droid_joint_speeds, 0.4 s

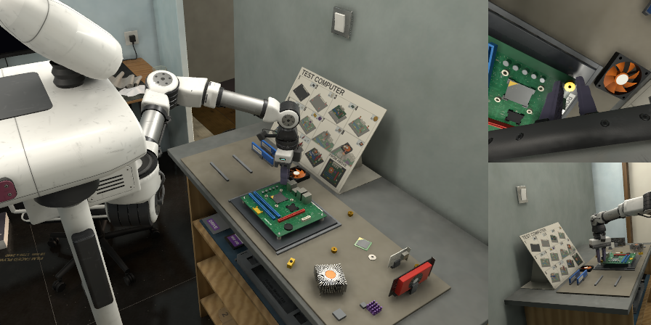R joints -62 111 101 101 72 76 -168, 738 106 56, 0 0 -100, 73 68 0, 21. Torso joints 595. Base. Camera 84 -765 827, 42 72 -55, 86 -50 0

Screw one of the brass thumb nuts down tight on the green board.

[0.00, 0.00, 0.00, 0.00, 0.00, 0.00, -0.01, 1.00, 0.000, 0.000, 0.000, 0.000]
